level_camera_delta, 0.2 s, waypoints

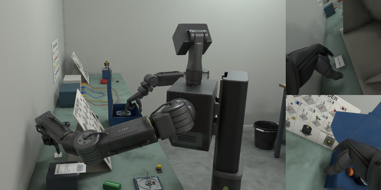R -43 514 1506, 1 96 -27, -100 0 -3, 39, tips 13 4 104, 13 74 105, 5 36 62, -8 34 55, -18 33 50. L -378 596 1230, 19 98 9, 44 0 -90, 41, tips 12 -3 104, 13 -76 105, 5 -37 62, -8 -34 56, -18 -33 50. Base. Camera 655, 1 26 96, 100 -2 0

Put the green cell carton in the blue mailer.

R500500500500500500501t500500500i500500500m500500500l500500500 L496519523500500500499t500500500i500500500m500500500r500500500l500500500
